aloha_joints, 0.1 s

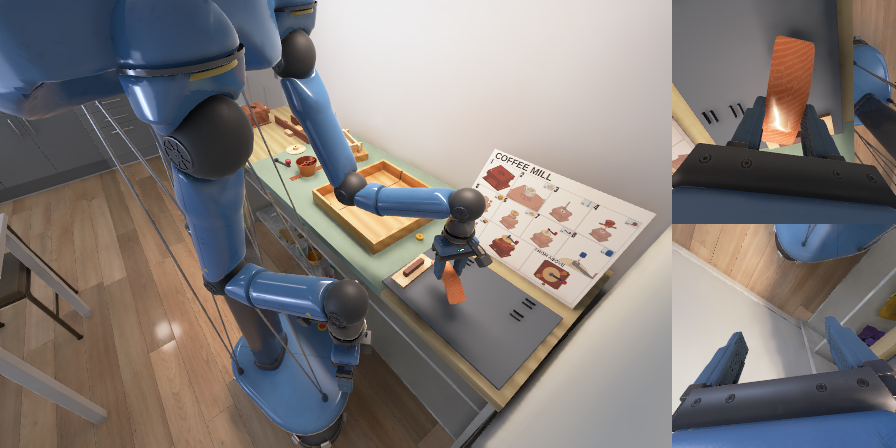R joints 20 -23 136 0 -114 -20, 269 -283 100, 0 0 -100, 0 100 0, 94. L joints -29 22 89 0 -110 138, 503 -17 113, 2 -1 -100, -94 -33 -1, 44. Torso joints 736. Base. Camera 313 -565 753, -14 73 -67, 99 15 -4
[-0.505, 0.380, 1.562, -0.003, -1.922, 2.409, 0.46, 0.342, -0.396, 2.379, 0.000, -1.983, -0.342, 1.00, 0.736, 0.000, 0.000, 0.000]

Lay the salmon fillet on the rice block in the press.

[-0.455, 0.300, 1.779, -0.005, -1.992, 2.358, 0.44, 0.340, -0.397, 2.381, 0.000, -1.983, -0.340, 1.00, 0.735, 0.000, 0.000, 0.000]
